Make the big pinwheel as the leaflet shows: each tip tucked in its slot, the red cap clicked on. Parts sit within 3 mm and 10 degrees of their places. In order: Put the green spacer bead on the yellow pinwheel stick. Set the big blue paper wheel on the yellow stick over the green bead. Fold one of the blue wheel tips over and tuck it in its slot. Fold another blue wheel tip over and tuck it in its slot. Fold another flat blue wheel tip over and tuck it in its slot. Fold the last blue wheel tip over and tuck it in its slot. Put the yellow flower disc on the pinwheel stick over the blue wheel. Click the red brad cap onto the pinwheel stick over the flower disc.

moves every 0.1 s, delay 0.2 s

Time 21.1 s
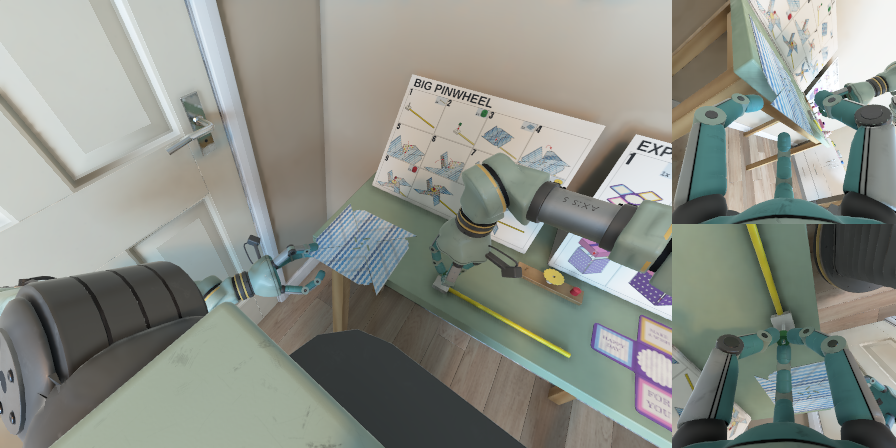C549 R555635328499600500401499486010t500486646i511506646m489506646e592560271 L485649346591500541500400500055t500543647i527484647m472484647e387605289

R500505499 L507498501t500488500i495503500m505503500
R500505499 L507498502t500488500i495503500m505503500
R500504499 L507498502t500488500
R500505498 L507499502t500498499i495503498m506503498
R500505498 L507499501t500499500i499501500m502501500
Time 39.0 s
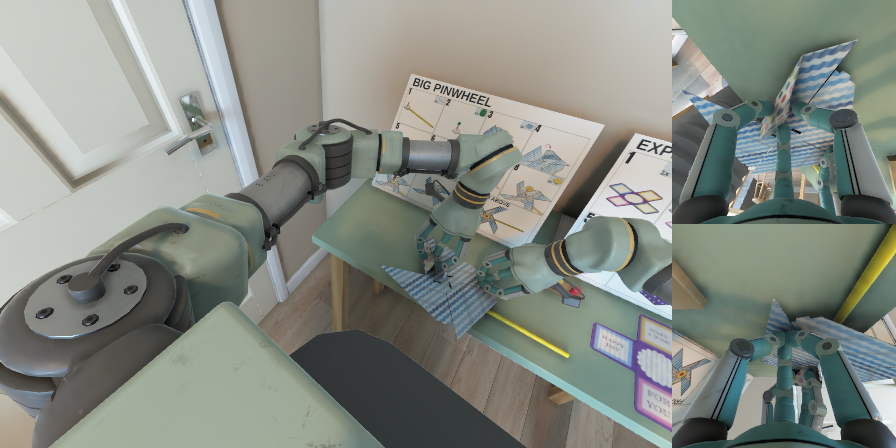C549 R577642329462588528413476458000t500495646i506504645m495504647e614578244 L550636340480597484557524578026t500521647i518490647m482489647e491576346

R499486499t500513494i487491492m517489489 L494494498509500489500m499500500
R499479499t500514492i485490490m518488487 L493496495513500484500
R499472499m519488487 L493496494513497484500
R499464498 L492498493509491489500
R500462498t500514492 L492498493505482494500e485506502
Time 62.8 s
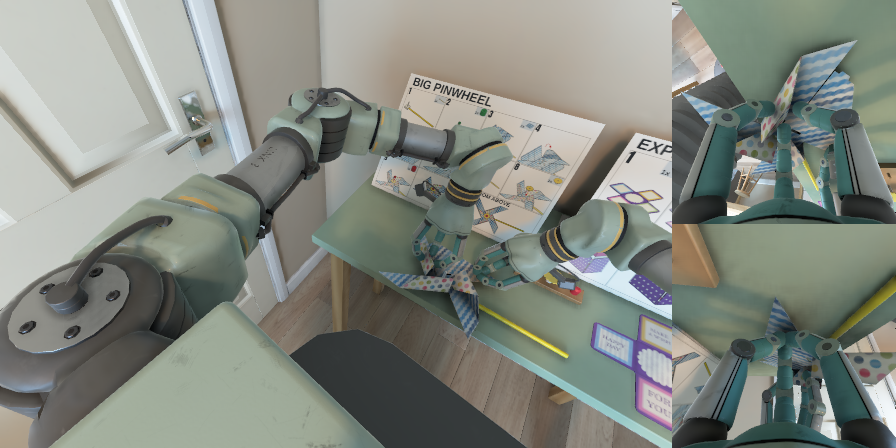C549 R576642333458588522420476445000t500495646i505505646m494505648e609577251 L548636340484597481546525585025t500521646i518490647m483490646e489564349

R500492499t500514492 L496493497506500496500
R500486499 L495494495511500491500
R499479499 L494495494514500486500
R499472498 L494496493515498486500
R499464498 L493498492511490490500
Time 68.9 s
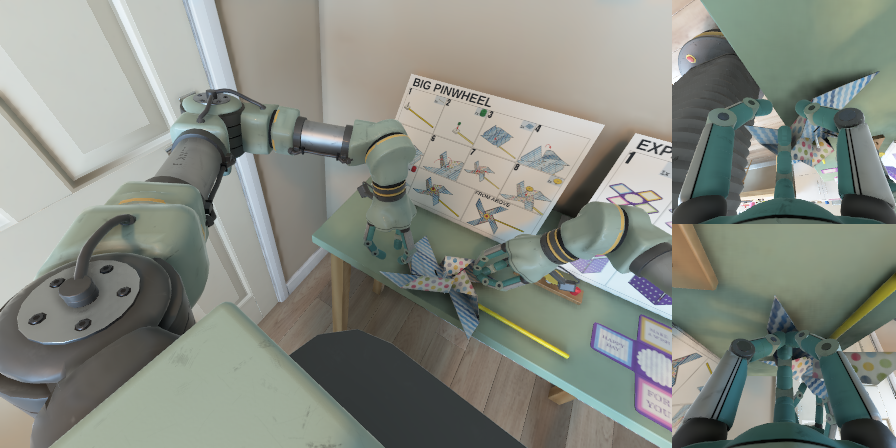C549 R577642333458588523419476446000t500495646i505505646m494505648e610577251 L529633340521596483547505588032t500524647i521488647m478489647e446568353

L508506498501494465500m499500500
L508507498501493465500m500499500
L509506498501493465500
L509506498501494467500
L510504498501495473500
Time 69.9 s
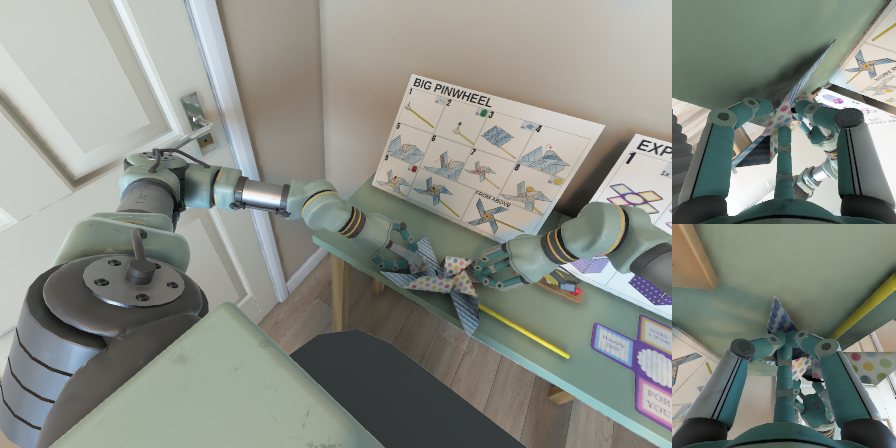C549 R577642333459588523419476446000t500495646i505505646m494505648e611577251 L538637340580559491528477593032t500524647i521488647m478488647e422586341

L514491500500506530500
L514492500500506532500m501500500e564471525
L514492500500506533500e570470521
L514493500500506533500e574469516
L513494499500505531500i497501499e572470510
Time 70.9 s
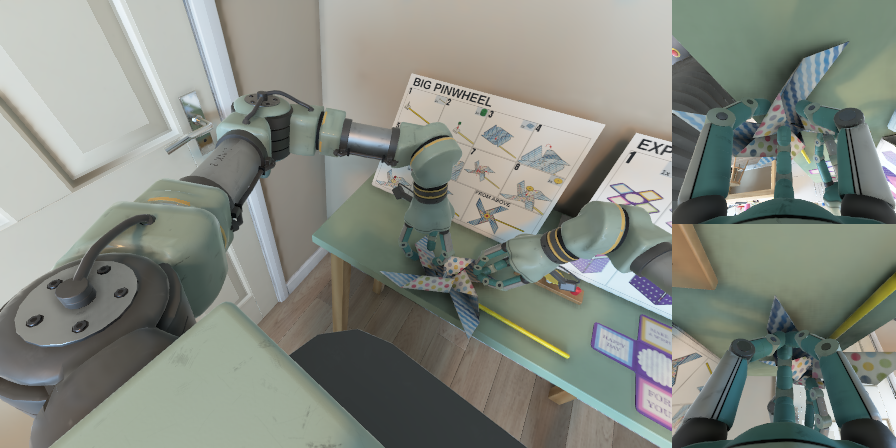C549 R577642333458588523419476446000t500495646i505505646m494505648e610577251 L547634340512598482548510587033t500524647i522487647m479488647e467567353

Li496501499
L500499499
hold
Li497501499
hold
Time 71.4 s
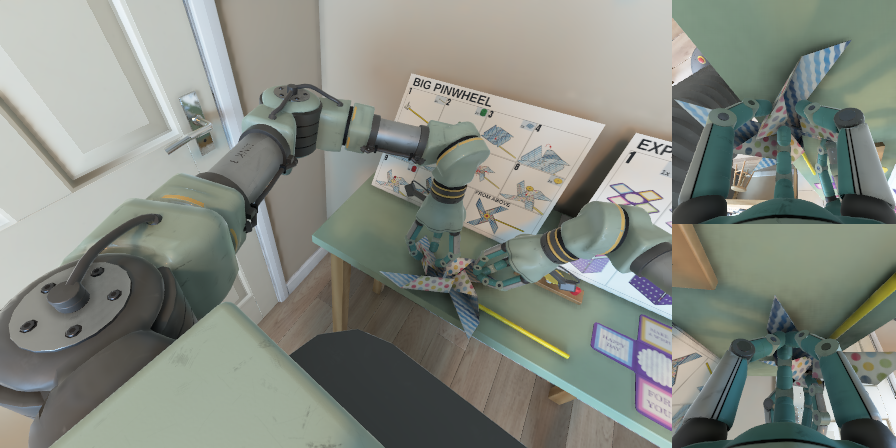C549 R577642333458588523419476446000t500495646i505505646m494505648e610577251 L548634340500598482548516586032t500524647i521488647m479488647e478564352

hold
Lt500498500i498501499m503501500
Li496502499m504502499
Lt500493497i491505496m509505496
Lt500490495i486508493m514508493
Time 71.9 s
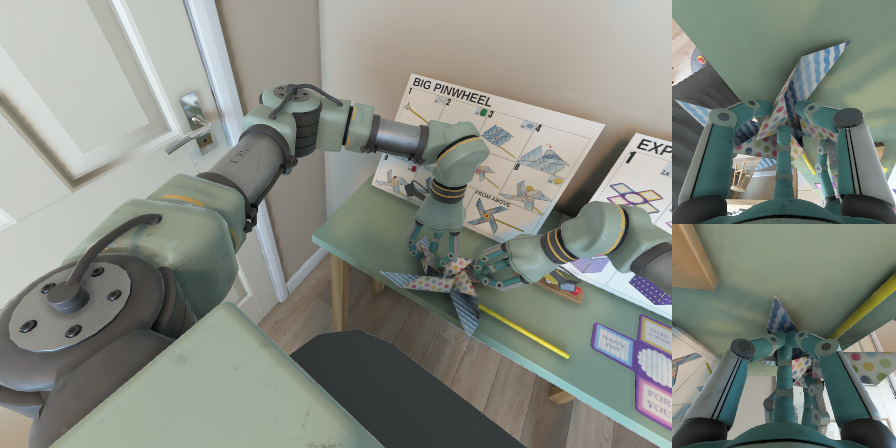C549 R577642333458588523419476446000t500495646i505505646m494505648e610577251 L548634340500598482548516586030t500523646i520488646m481489647e478564352

Lt500489495i485509492m514508492
Lt500492497i487507494m511506495
hold
L502499499500500503500t500501502i495502499m502498501
L504500499500501506500t500505503i498500500m498496503
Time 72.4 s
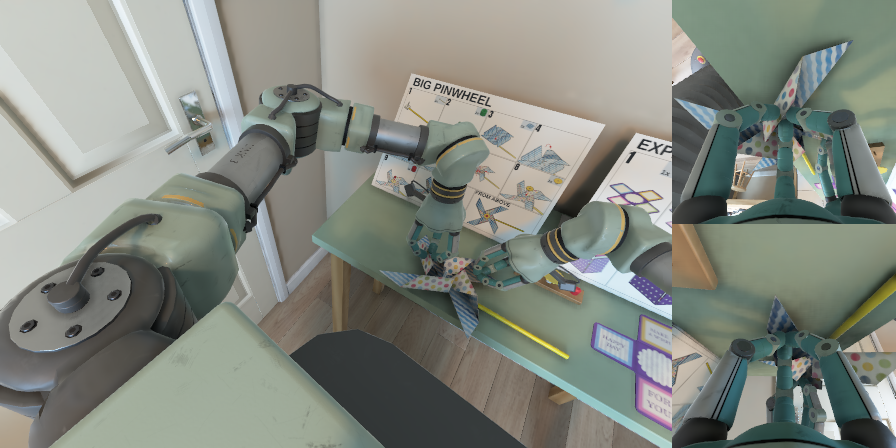C549 R577642333458588523419476446000t500495646i505505646m494505648e610577251 L548634340500598482548516586007t500511642i513493643m491498641e478564352

L505501498499502509500t500506503i499500500m496495503
L505502497499502509500i500500501m495495503
L504502497500502508500t500505502i504498502m493495503
L502502498500501507500i503498502
L501502498
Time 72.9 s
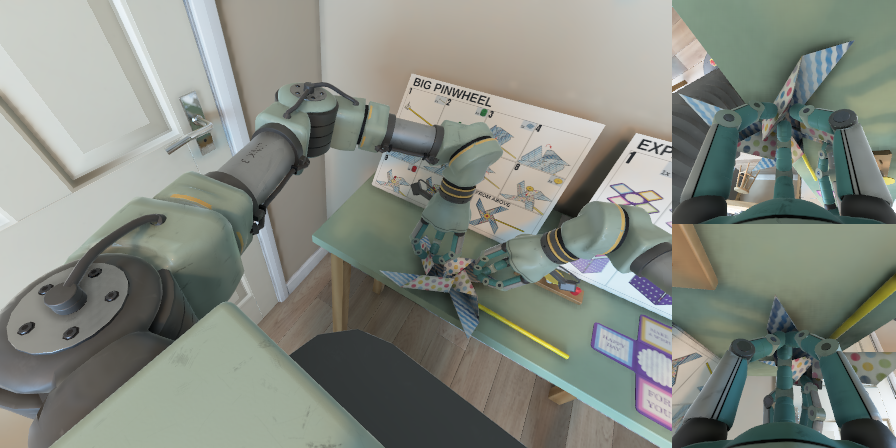C549 R577642333459588523419476446000t500495646i505505646m494505648e610577251 L549635340491598481548521585016t500517645i516491646m488493644e484563351

Li501499501m498499501
Ri486490490 Li500499500
hold
R499499499500500500500
Li499500499
hold
Li498501499
L499498499i498501500
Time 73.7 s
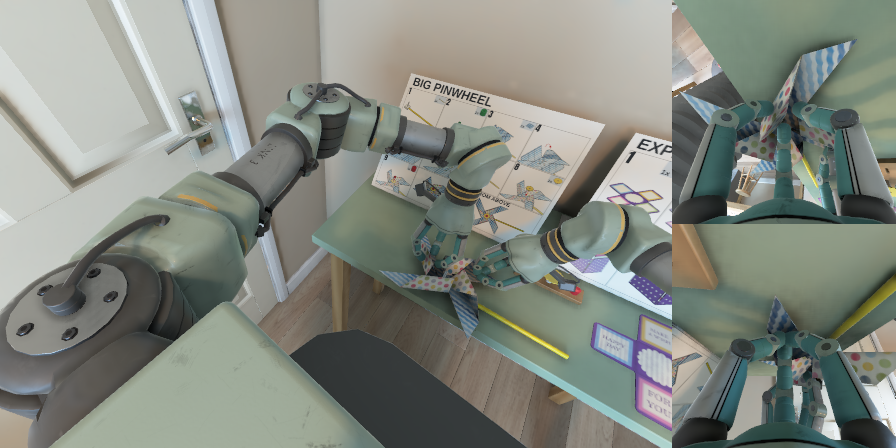C549 R577642333458588523419476446000t500495646i505505646m494504648e610577251 L549636340486597481547523585025t500520646i519489647m483490647e488562349

R499498498 L499497499500500501500t500502500i499500500m498499500
R499497498 L498496500500501503500
R500495499 L497495499503501501500
R500491499 L495494497508501496500i501500500
R500484499 L494494495512501490500
R499477498 L493495494515500486500
R499472498 L493497493514496487500
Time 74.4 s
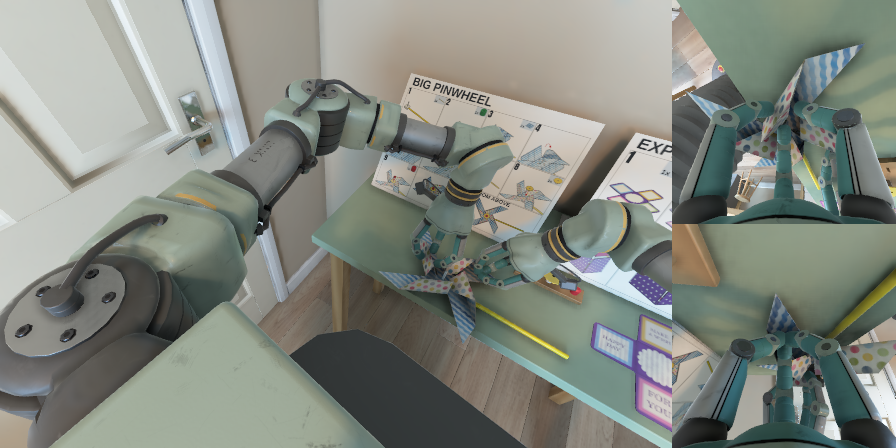C549 R576640333458588523419476446000t500495647i505505646m494504648e610576250 L548634340488599488549516586027t500522646i519489647m481489647e486560350

R499468498 L493498492509488491500
R501466498 L492499491504477496500
R505464498499502499500t500508496i492494495m512492493 L491499489501467499500
R512469498497504496500t500504498i498498498m506496496 L489499487500460500500
R521478497494507493500t500504498 L490498484500457500500
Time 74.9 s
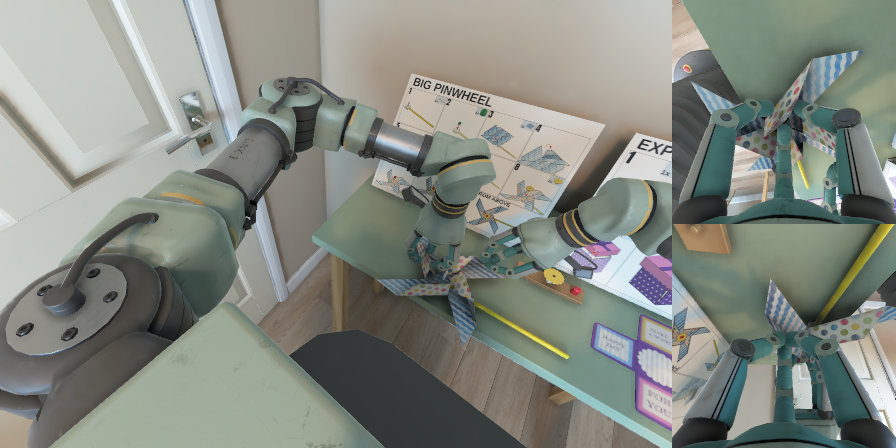C549 R577629333459588523419476446000t500495647i505505646m494504648e613570250 L546634337500600500535500594028t500522646i519489647m481489647e478561352

R529488497492509491500t500504498 L491499482499456500500
R533497496491511489500i497497498 L494499482499455500500
R535502497491512489500 L496499481499455500500
R535504497491512488500t500504498 L498499481500455500500
R535504497491512489500 L501499481500455501500
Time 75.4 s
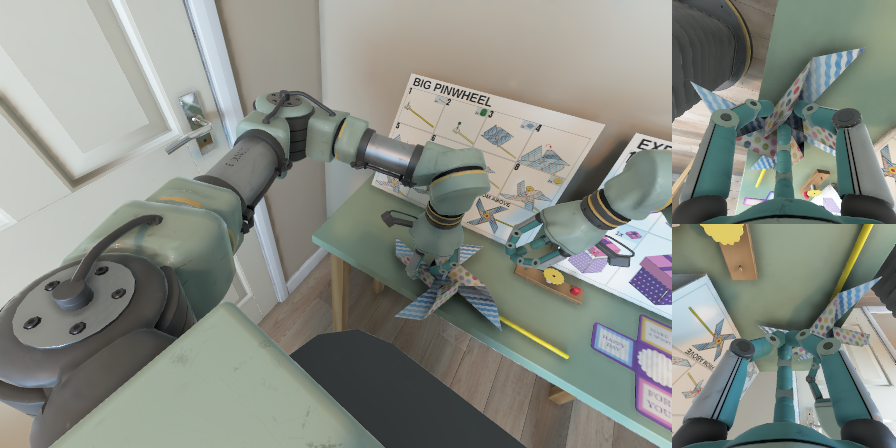C549 R589623332473595518410482460000t500494647i507505646m494505648e613559251 L542634330501600500467500594028t500522646i519489647m481489647e475568352

R535503496491511488500 L503499481500455500500
R535504496491512489500m506496496 L505499481500455500500
R535504496491512488500t500503497 L507499482500456500500
R532504497492511489500t500503498 L508499486500461500500
R526503497493508491500 L507499489500470500500
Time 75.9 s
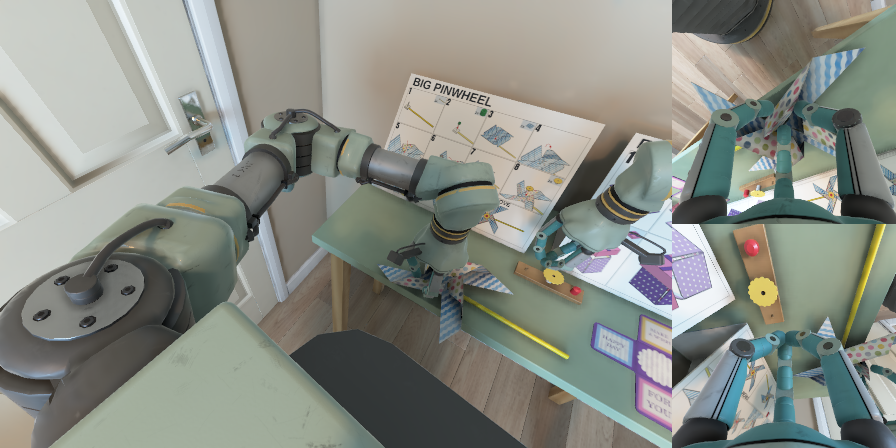C549 R603625331489599509403491476000t500494647i507505646m494505648e610556255 L543634324500600500420500560028t500522646i519489647m481489647e478573351

R517501498495506494500 L505499493500480500500
R509500498t500504498m506497497
hold
hold
hold
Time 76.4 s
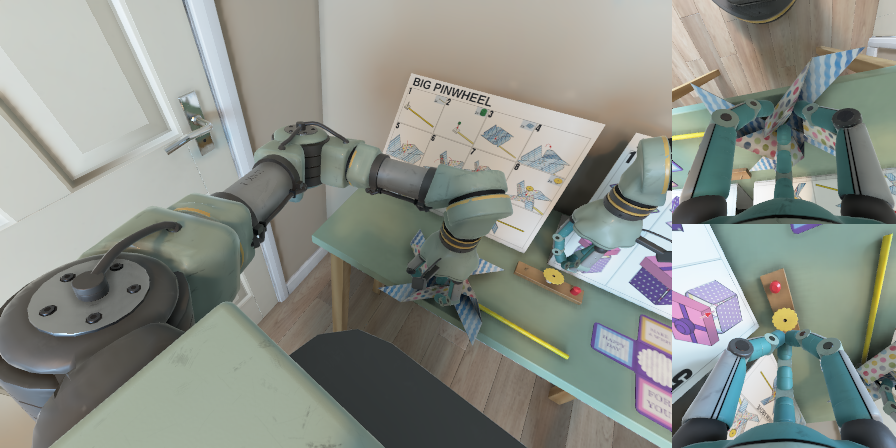C549 R612626330500600501401500487000t500494647i507505646m494505648e605555260 L546634320500600500404500529028t500522646i519489647m481489647e482578348

hold
Rt500499500i500499500m502499499
Rt500479506i516509506m485509505
Rt500451507i535520508m466520507
Rt500436502i551530503m444532501
Rt500451497i549528497m453527498
Rt500469494i533519494m469517495
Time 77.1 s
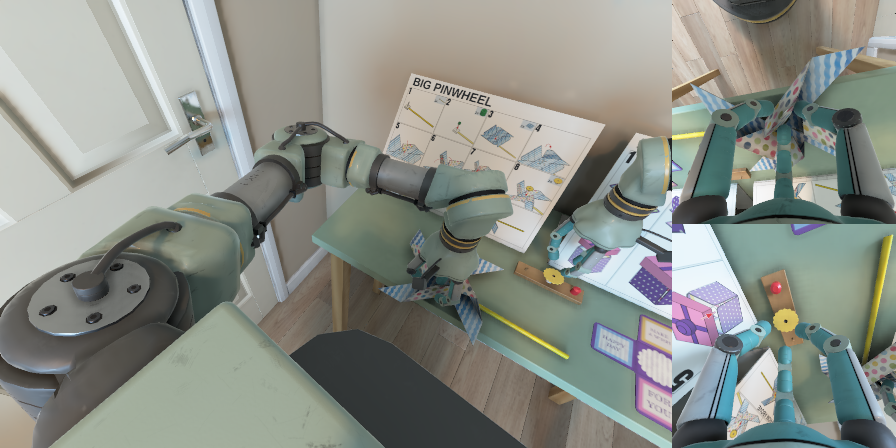C549 R612626331500600501401500487072t500450654i536521654m465522655e605555260 L546634320500600500404500529028t500522646i519489647m481489647e482578349

Rt500483495i519510494m481510494
Rt500490496
Rm494503497
R499499498t500509499i494496499m505496498 L499496499
R499501498t500514500i490494500m510494499 L499491499
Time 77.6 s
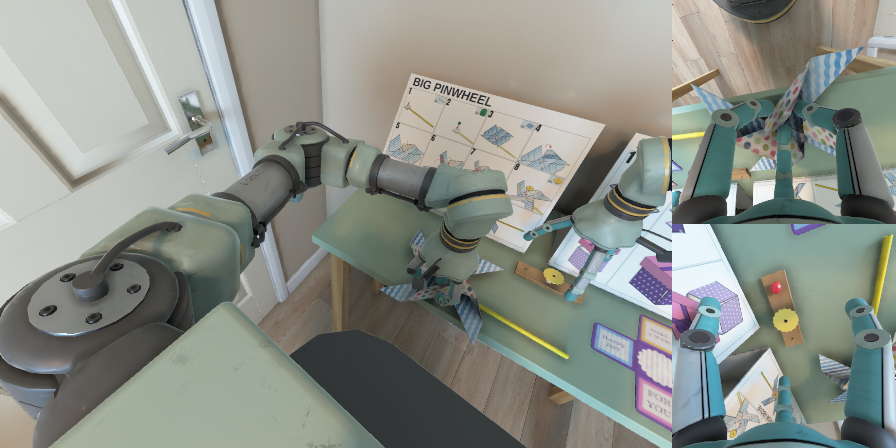C549 R612626331500600501401500487142t500417647i570541647m430541648e605555260 L546634320500600500404500529028t500522646i519489647m481489647e482578349

R499502498t500513500 L499481499
R499504498t500509499i491495499m508495499 L499470499
R499504498t500506500i491495500m509495500 L492465501500507500500
R499505498t500505500i491495500m510494500 L479468504500518500500
R499505498t500506500i490494500m510494500 L466476507500528500500
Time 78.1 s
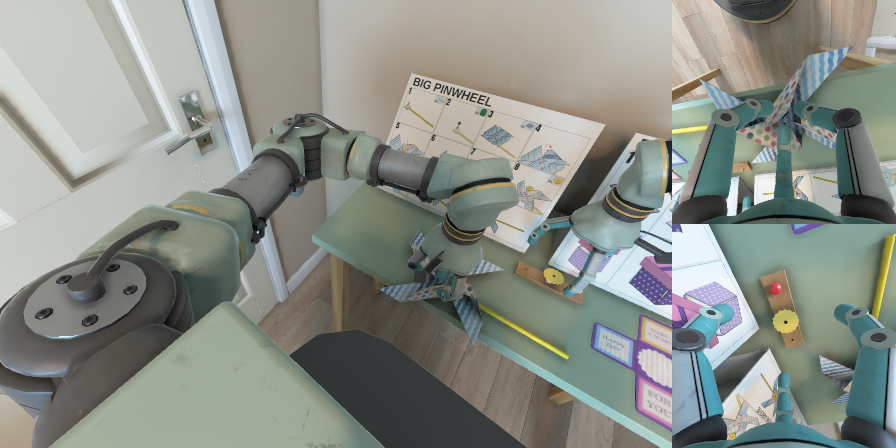C549 R612628331500600501401500487115t500434647i556533647m443533647e605556260 L545626320500600500405500530028t500522646i519489647m481489647e481573350

R498505498t500507500i491495500m510494500 L458484509500534500500
R498505498t500507500i491495500m510494500 L456489510500536500500
R499505498t500508500i490494500m510494500 L456491510500537501500
R499505498t500508500i490494497m510494496 L456492510500537501500
R499505498t500508500i490494493m510494492 L456491510500537501500
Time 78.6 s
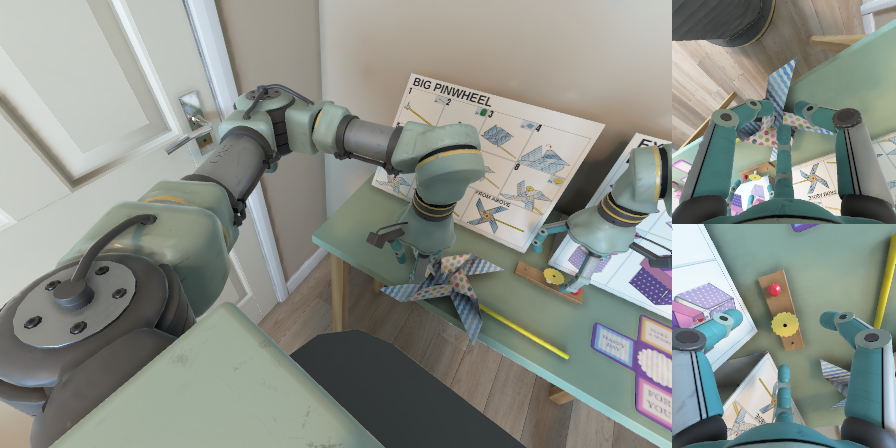C549 R612631330500600501401500487087t500443647i543525647m458524647e605558260 L529619324501600500428500570028t500522646i519489647m481489647e466564354

R499505497499500500500t500508500i490494488m511494487 L460492509500534500500
R499505497t500511496i491495489m506497492 L467493507500528500500
R499505497t500512492i497498494m503498494 L478495504500519500500
R500505498t500512489i498499496m502499497 L488497502
R500506498t500510491i500500499m500500499 L496498499500504501500
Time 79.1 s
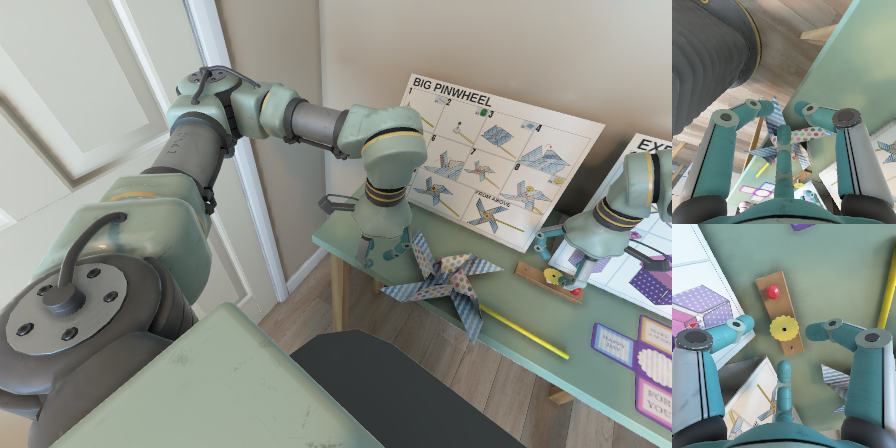C549 R612633330500600500401500487055t500459643i528516634m471517635e604559261 L514617328501600500466500594028t500522646i519489647m481489647e448558354

R500509498t500506499i495497497m504498498
R499510498t500497503i499500499m501500499
R499511498t500500499
R499510498t500502497i499500500m501499499
R500510498t500505497i495497498m505497498
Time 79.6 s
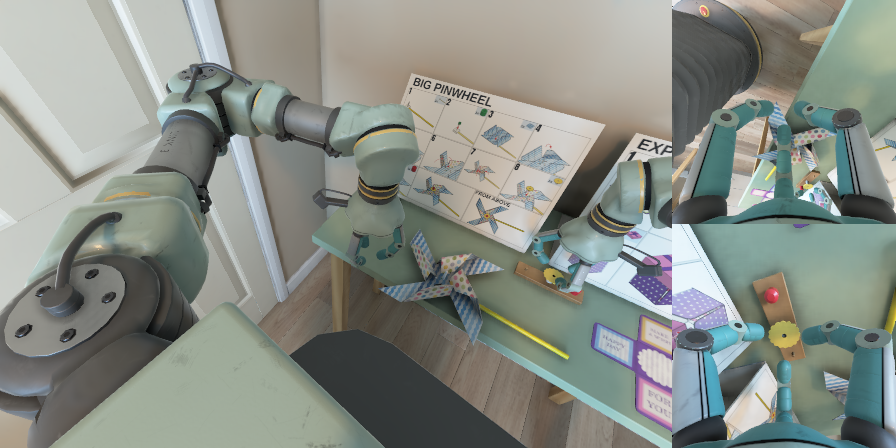C549 R612637330500600500401500487048t500465638i526515632m473516632e603562262 L512616328500600500470500595028t500522646i519489647m481489647e447558354

R500508498t500501497i501500500m499500500
R500506498i502501501
R500504497
hold
hold
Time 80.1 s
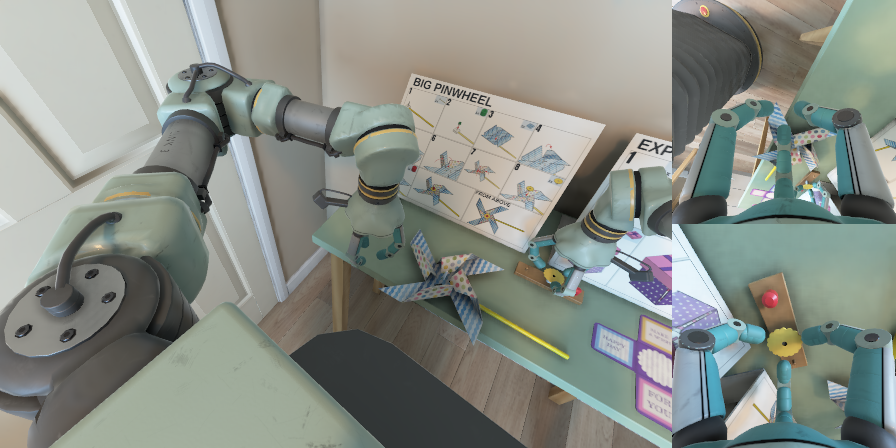C549 R612641330500600500401500487046t500468633i526515632m473515632e602565262 L512616328500600500469500595028t500522646i519489647m481489647e447558354

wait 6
Rt500504500i496497500m504498501
hold
Ri496497500m504498500
Rt500506500i495498500m505497500
Ri495498500m505497500
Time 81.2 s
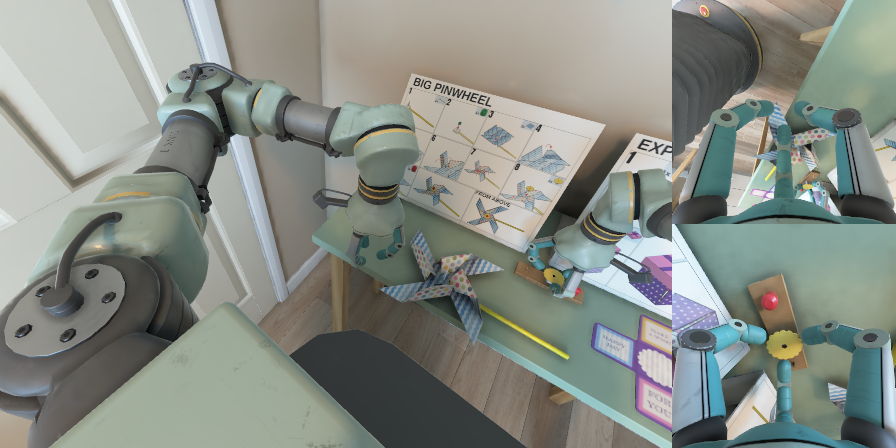C549 R612642330500600500401500487040t500472633i524513633m476514633e602565262 L512616328500600500469500595028t500522646i519489647m481489647e447558354

Rt500505500i499500500
Rt500499499i498499499m501499499
Rt500501498i496497497m504498497
hold
Rm503499498
Ri497498499
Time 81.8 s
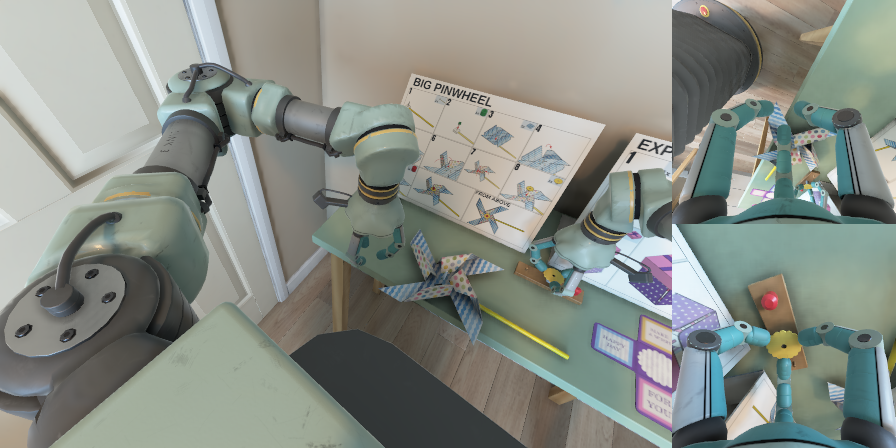C549 R612642330500600500401500487033t500475632i521512632m479512632e602565262 L512616328500600500469500595028t500522646i519489647m481489647e447558354

hold
R499498498
R499495497
R499491497
R500486497t500502500i496498499m503498500
R498479498i497499499
R496470498m503498499
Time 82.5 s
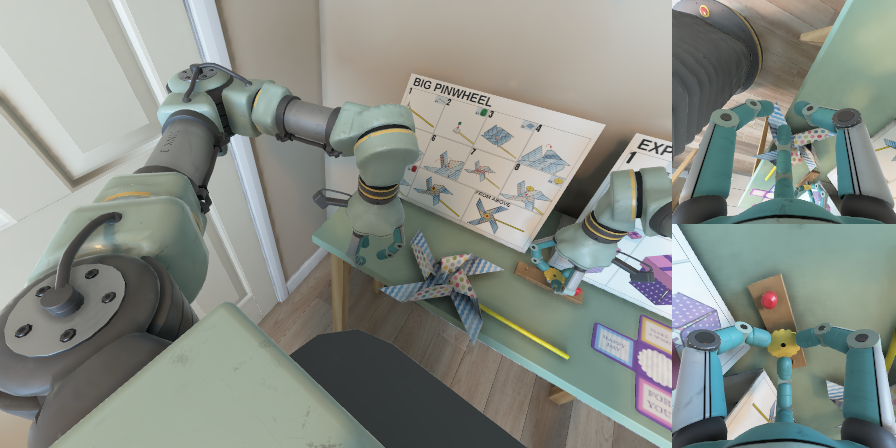C549 R612640330500600500401500487031t500475632i520511632m480512632e603563261 L512616328500600500469500595028t500522646i519489647m481489647e447558354

R486466498
R470465498
R454472497
R442481497
R437489497
